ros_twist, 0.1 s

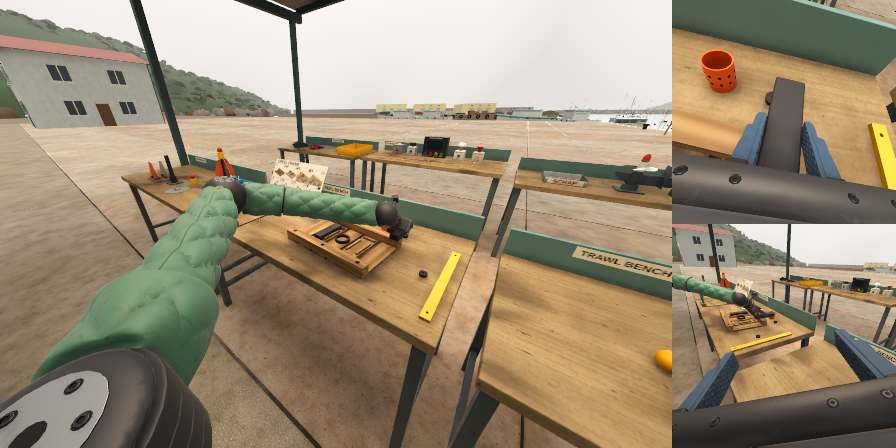R 582 -457 354, 57 82 -7, 80 -53 26, 110. L 961 329 102, 82 -3 -57, -4 -100 0, 40. Base. Head 37 26. Camera 135 54 538, 71 54 -45, 60 -80 -1

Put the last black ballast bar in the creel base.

right_twist: {linear: {x: 0.000, y: 0.000, z: 0.000}, angular: {x: 0.00, y: 0.00, z: 0.00}}
right_gripper: {position: 0.110}
left_twist: {linear: {x: -0.163, y: 0.186, z: 0.000}, angular: {x: 0.00, y: -0.05, z: -0.10}}
left_gripper: {position: 0.000}
cmd_vel: {linear: {x: 0.000, y: 0.000}, angular: {z: 0.00}}
head: {pan: 0.00, tilt: 0.00}
